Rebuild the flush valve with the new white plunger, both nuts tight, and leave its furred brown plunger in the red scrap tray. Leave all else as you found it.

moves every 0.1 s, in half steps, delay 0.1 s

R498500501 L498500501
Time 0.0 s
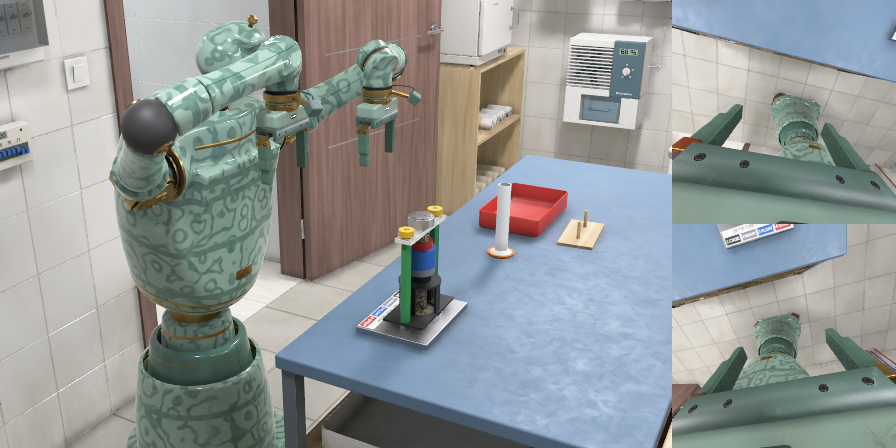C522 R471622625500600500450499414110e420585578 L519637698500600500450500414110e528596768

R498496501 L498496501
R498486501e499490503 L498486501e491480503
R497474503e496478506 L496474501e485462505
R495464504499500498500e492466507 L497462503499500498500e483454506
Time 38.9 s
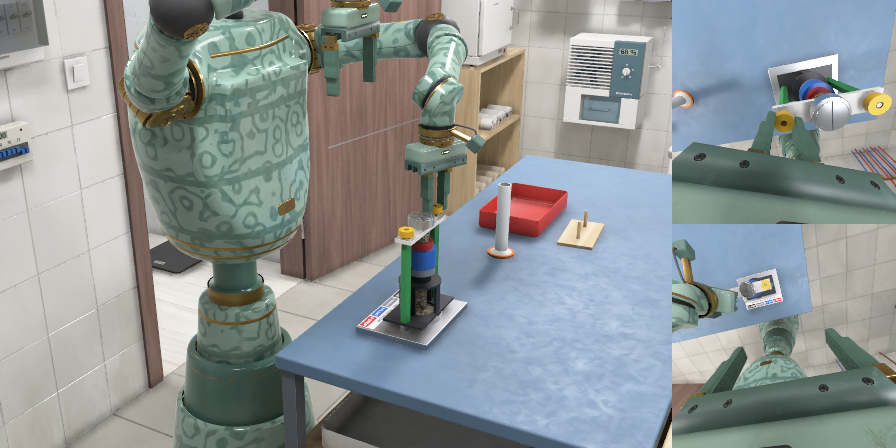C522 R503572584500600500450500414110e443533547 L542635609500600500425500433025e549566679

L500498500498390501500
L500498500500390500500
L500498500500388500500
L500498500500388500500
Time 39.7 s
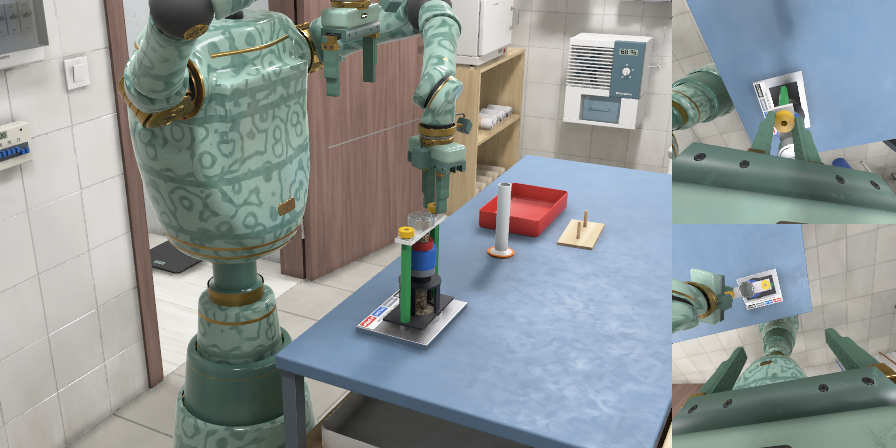C522 R503572584500600500450500414110e443533547 L542634609500600500556499417025e544552676

hold
hold
L499474503
L499452503
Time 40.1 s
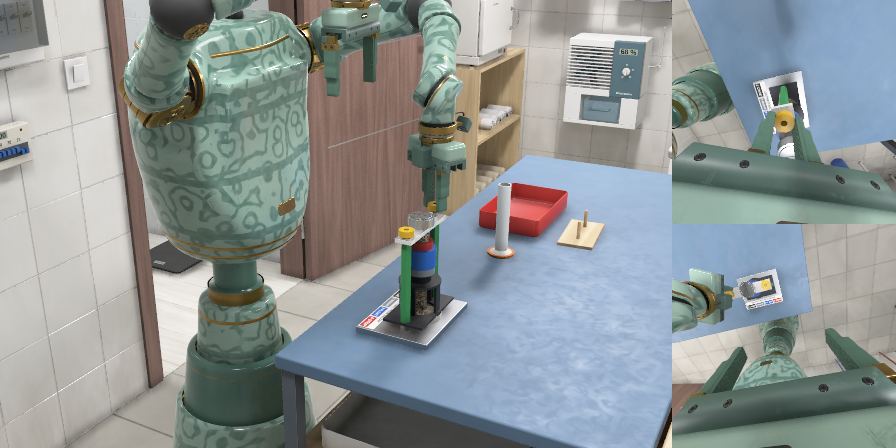C522 R503572584500600500450500414110e443533547 L542633609500600500556500417025e544552676

L501446502
L501452502
L508464506
L521478514
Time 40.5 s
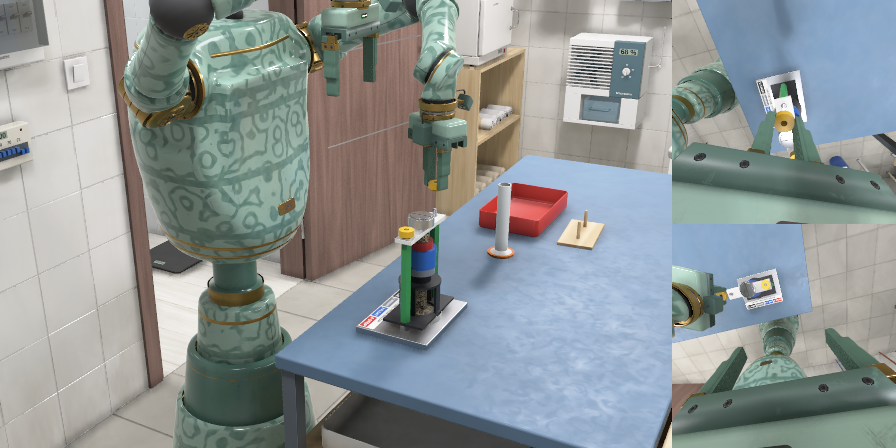C522 R503572584500600500450500414110e443533547 L543622609501600499556499417025e543546678

L538490526
L550500532
L556512537
L556526537
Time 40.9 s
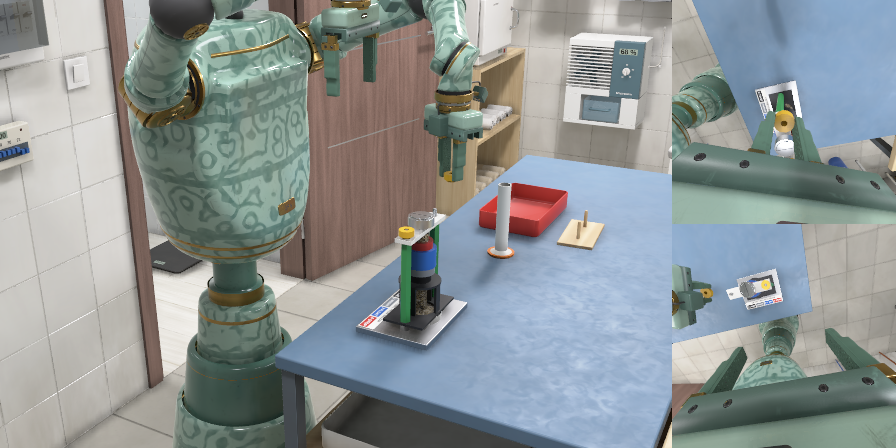C522 R503572584500600500450500414110e443533547 L551621615500600499556499417025e545546683

L548542533
L540558527
L535578524e516542505
L537592524
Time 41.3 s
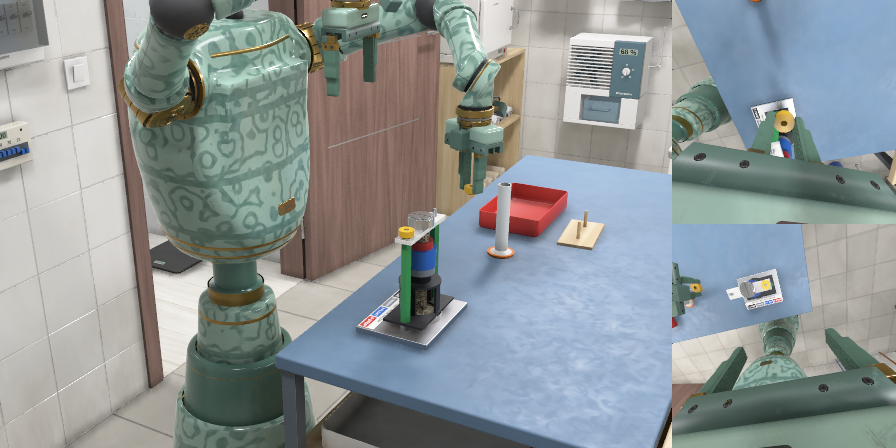C522 R503572584500600500450500414110e443533547 L561632622500600500556500417025e550552689

L540600525
L542604526
L543606528
L541604529
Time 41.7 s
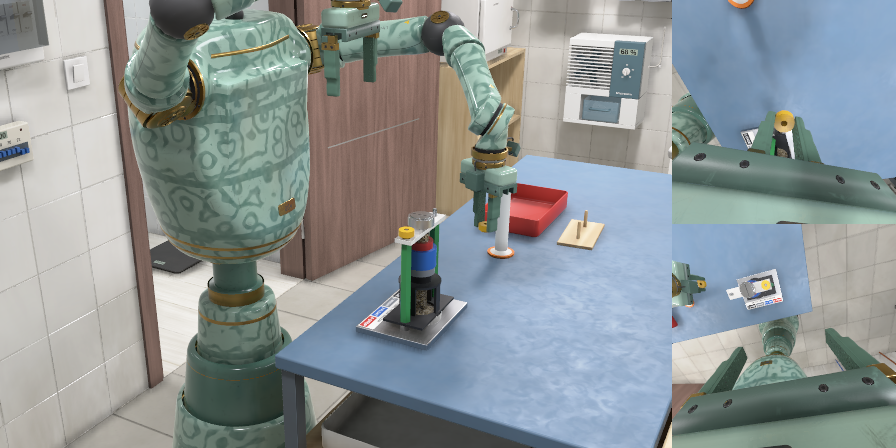C522 R503572584500600500450500414110e443533547 L570654627500600500556500417025e553566690

L538596526
L532582521
L523562514
L516546510
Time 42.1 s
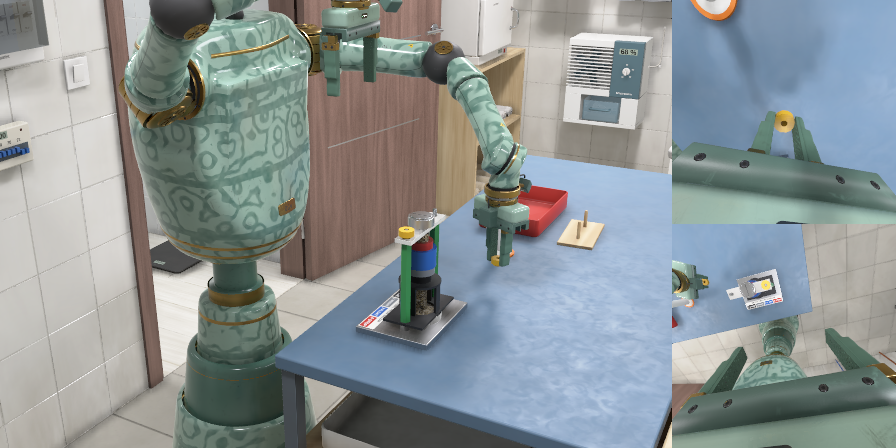C522 R503572584500600500450500414110e443533547 L578674633500600500556500417025e554581690

L508540504
L501536502
L500520500
hold
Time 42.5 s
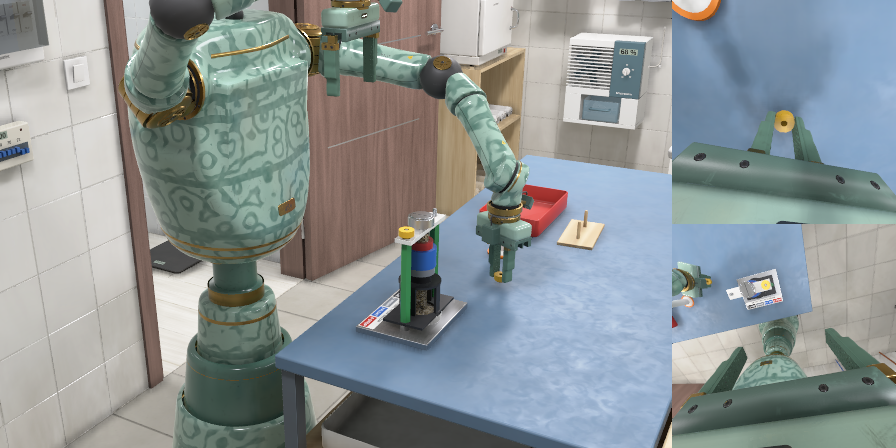C522 R503572584500600500450500414110e443533547 L579683633500600500556500417025e553589688

hold
hold
L498500501
hold
hold
L498498501
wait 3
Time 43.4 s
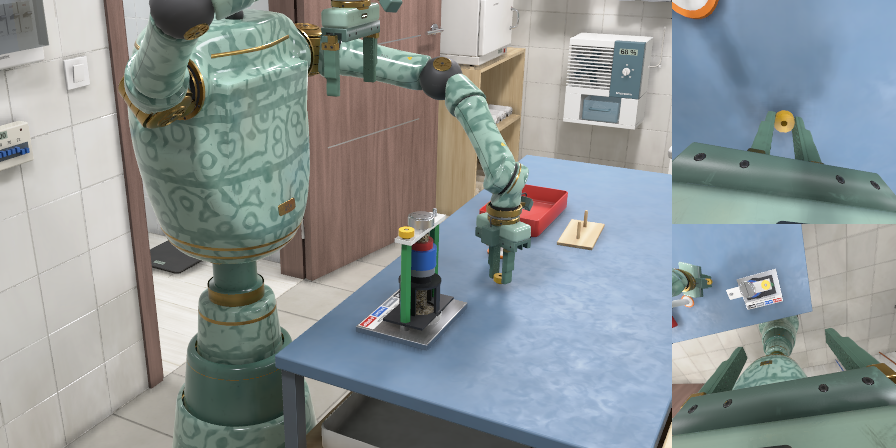C522 R503572584500600500450500414110e443533547 L579683633500600500556499417025e552589688

L500502500
L498504501
L498508501
L498508501
L500508500
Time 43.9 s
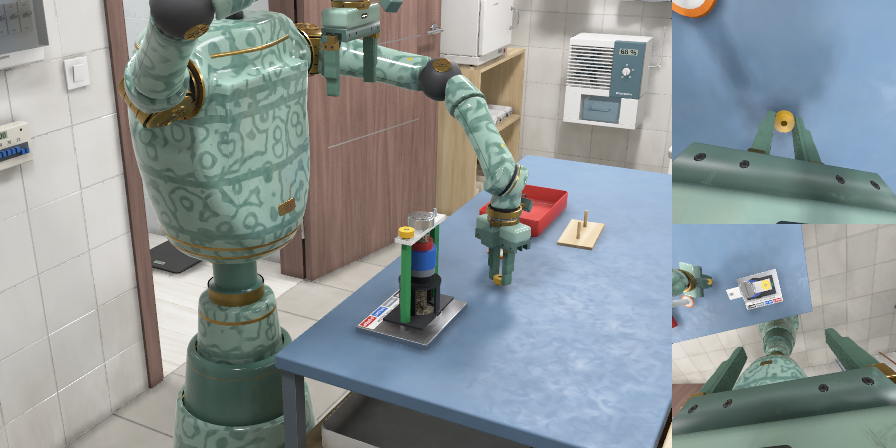C522 R503572584500600500450500414110e443533547 L579684633500600500556499417025e552590688

L500508500
L500506500
L500498500
hold
